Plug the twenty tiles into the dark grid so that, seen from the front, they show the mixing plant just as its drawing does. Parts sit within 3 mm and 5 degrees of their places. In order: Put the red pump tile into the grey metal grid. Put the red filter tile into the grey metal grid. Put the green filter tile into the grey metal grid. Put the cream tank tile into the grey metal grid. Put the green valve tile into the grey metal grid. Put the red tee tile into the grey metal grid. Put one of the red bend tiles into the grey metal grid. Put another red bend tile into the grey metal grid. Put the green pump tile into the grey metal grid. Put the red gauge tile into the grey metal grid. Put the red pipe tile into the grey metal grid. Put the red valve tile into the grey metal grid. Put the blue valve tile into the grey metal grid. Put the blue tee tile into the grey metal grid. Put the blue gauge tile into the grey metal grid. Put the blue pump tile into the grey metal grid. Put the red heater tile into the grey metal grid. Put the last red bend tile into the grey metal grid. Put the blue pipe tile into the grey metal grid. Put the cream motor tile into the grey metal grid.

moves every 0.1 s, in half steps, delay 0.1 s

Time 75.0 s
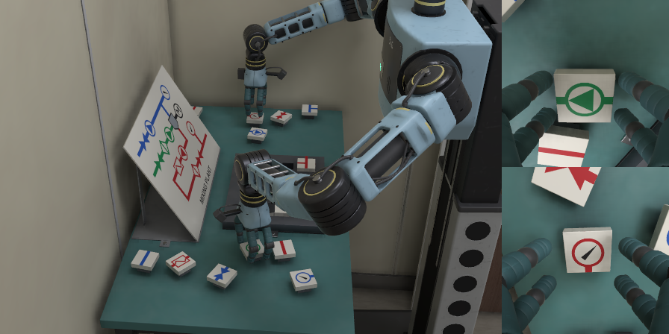C534 R509740689500600500487500401054t519465631i519535631m481534631r481465631e582659693 L508748537499600500465500594053t518535631i519466631m481465631r481535631e542667473

hold
hold
R502498496
R501498495
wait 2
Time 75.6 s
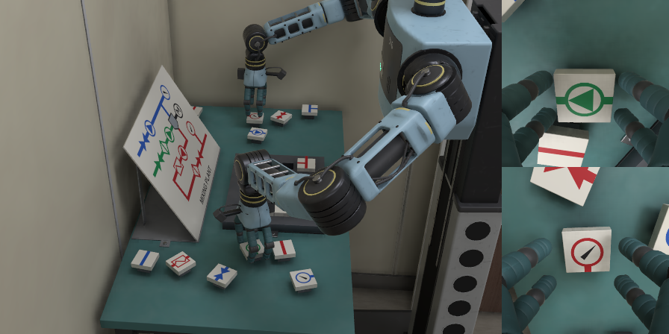C534 R509740689500600500487500401054t519465631i519535631m481534631r481465631e581659693 L508748537499600500465500594053t518535631i519466631m481465631r481535631e542667473

hold
L502500499t500495500i500505500m500505500r500495500
L502498499
R503498498 L503480501t500495500m500505500r500495500
L502460508500494500500t501500500i500501500m500505500r500495500
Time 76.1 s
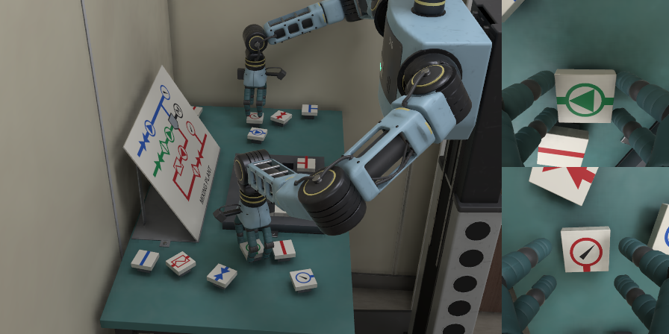C534 R509740689500600500487500401054t519465631i519535631m481534631r481465631e581660693 L508747537499600500465500594046t518531631i519468631m481468631r481531631e542667473

L506446529500478500500t500497499i500505499m500505499r500495499
L509444550502456499500t500490498i500515497m500515497r500485497
L512454572500424500500t500484496i500524494m500524493r500476493
L513466585500396500500t500483496i500525493m500525493r500475493
